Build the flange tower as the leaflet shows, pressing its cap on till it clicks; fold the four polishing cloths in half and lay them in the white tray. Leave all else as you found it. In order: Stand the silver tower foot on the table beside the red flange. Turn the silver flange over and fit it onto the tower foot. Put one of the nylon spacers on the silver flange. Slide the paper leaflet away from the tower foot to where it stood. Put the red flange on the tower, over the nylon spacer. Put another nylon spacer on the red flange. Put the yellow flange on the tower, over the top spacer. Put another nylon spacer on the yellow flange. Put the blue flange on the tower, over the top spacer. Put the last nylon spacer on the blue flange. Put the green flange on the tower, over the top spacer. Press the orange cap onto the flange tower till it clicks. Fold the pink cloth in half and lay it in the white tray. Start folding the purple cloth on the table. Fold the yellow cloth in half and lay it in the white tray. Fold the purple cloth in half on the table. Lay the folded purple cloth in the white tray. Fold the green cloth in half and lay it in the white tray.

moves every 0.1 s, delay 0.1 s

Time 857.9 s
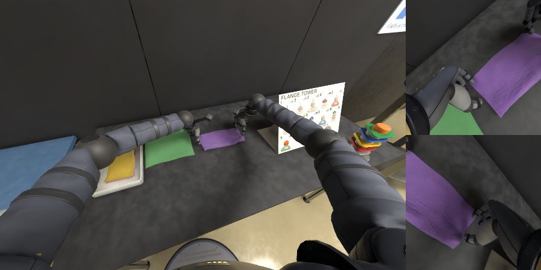C546 R557638396513596476462528588028t515517625i515577626m506543574r490540566l478539559e590576314 L495639380521596484502483401028t515483624i515424625m506457574r490460566l479461559e428573307 E492546

Ri499500499
Li500498501
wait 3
Ri500500501 Li499497500
L501503501
L501503503
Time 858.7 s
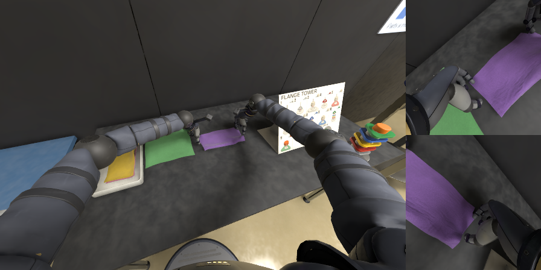C546 R557639396514596476462528588028t515517625i514577625m506543574r490540566l478539559e590576314 L495639380521596484502483401028t515483624i515424626m506457574r490460566l479461559e428573307 E492546

L501503506
Ri500499500 L502503508
Ri501499500 L502503508i500493501
L501503507
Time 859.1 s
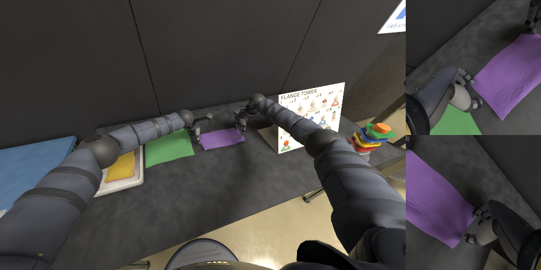C546 R557639396514596476462528588028t515517625i514577626m506543574r490540566l478539559e590576314 L495640382521596484502483401026t515483624i515427625m506457574r490460566l479461559e431573308 E492546

L501503505i500491501
Li499490501
L500503502i499489501
Li499488501
